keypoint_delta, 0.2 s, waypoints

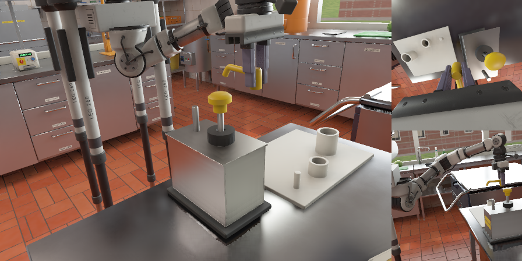R 109 147 568, 3 100 -3, -79 1 -61, 23. Camera 1330, -3 40 92, 100 7 0

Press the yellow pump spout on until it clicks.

R449490505479500489515499518
